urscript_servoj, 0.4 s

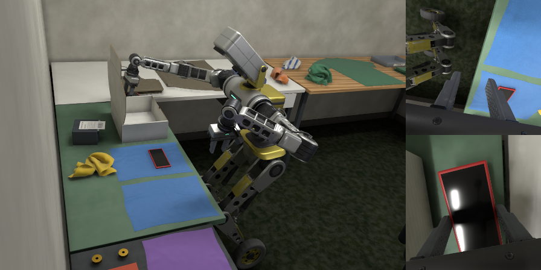R joints 71 62 -54 65 -105 92 -9, 525 -497 68, 21 3 -98, 14 -99 0, 70. L joints 130 80 -105 117 -61 99 -49, 331 305 183, 0 -26 -97, 100 0 0, 40. Torso joints 296. Base. Camera 887 1302 895, -38 -78 -50, -92 37 11
servoj([1.2410, 1.0762, -0.9399, 1.1359, -1.8267, 1.5982, -0.1620]) # right
rq_move(94) # right
servoj([2.2605, 1.4035, -1.8352, 2.0436, -1.0686, 1.7212, -0.8531]) # left
rq_move(162) # left
set_torso([0.296])
set_base([0.000, 0.000, 0.0000])

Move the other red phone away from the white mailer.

servoj([1.3365, 1.1473, -0.8958, 1.3243, -1.7719, 1.7784, -0.0971]) # right
rq_move(106) # right
